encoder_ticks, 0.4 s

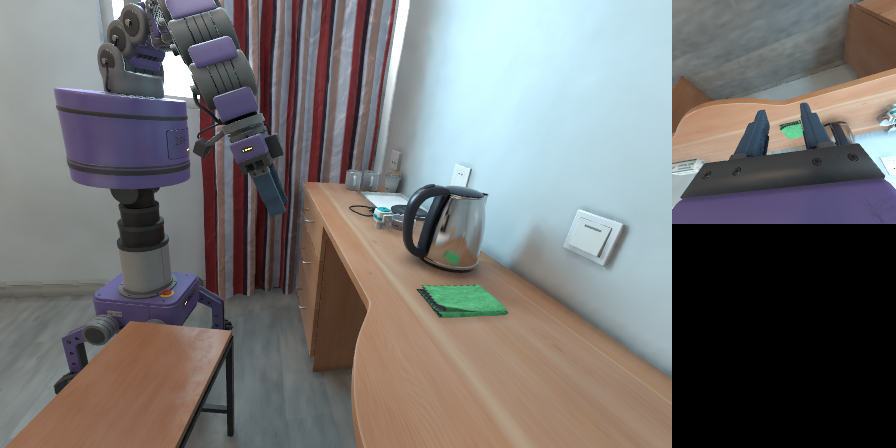R joints 22 28 20 6 20 21 -74, 573 -511 950, 42 3 -91, -7 100 0, 45. Torso joints 190. Base. Camera 659 -1043 1118, 4 94 -35, 99 0 11
2298,2363,2278,2112,2280,2290,1202,45,190,0,0,2048

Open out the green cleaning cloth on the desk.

2298,2362,2279,2113,2279,2290,1202,45,190,124,-6,2045
